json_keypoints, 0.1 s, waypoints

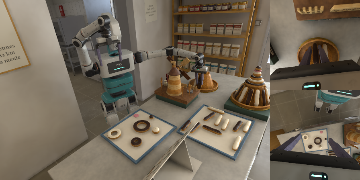R 416 -145 466, 0 0 -100, 0 100 0, 128. L 464 634 79, 0 13 -99, -90 -42 -5, 31. Base. Camera 1492 -469 822, -81 36 -47, 45 89 -11
{"right": {"points": [416.0, -145.3, 586.3, 416.0, -219.3, 466.3, 416.0, -71.3, 466.3]}, "left": {"points": [465.0, 618.6, 197.9, 441.4, 623.1, 77.6, 487.6, 644.8, 80.2]}, "base": [0.0, 0.0, 0.000]}

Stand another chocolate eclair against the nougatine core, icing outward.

{"right": {"points": [416.0, -145.2, 586.2, 416.0, -219.2, 466.2, 416.0, -71.2, 466.2]}, "left": {"points": [471.2, 602.7, 233.9, 447.1, 607.9, 113.7, 493.3, 629.6, 116.2]}, "base": [-0.5, 0.1, 0.000]}
